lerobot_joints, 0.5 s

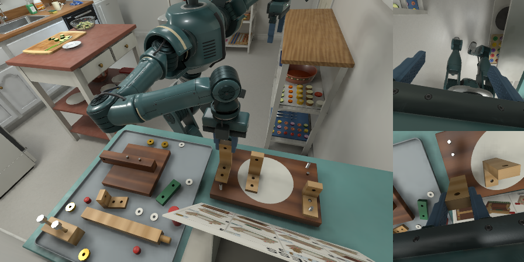R joints 73 81 -60 115 -86 102 109, 372 -385 171, 1 2 -100, 97 25 1, 35. L joints 125 49 -91 124 -57 98 -103, 313 163 286, 0 0 -100, 0 -100 0, 110. Torso joints 414. Base. Camera 544 -719 613, -45 55 -70, 83 55 -10
{"right_j1.pos": 72.6, "right_j2.pos": 80.9, "right_j3.pos": -59.6, "right_j4.pos": 114.6, "right_j5.pos": -86.2, "right_j6.pos": 102.2, "right_j7.pos": 109.0, "right_grip.pos": 32, "left_j1.pos": 124.6, "left_j2.pos": 48.6, "left_j3.pos": -91.1, "left_j4.pos": 123.9, "left_j5.pos": -56.9, "left_j6.pos": 97.5, "left_j7.pos": -102.6, "left_grip.pos": 100, "t1.pos": 414.4, "forward.pos": 0.0, "left.pos": 0.0, "turn_left.pos": 0.0}

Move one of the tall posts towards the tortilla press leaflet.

{"right_j1.pos": 71.7, "right_j2.pos": 81.9, "right_j3.pos": -59.8, "right_j4.pos": 112.0, "right_j5.pos": -87.1, "right_j6.pos": 101.2, "right_j7.pos": 104.9, "right_grip.pos": 0, "left_j1.pos": 124.6, "left_j2.pos": 48.6, "left_j3.pos": -91.1, "left_j4.pos": 123.9, "left_j5.pos": -56.9, "left_j6.pos": 97.5, "left_j7.pos": -102.6, "left_grip.pos": 100, "t1.pos": 414.4, "forward.pos": 0.0, "left.pos": 0.0, "turn_left.pos": 0.0}
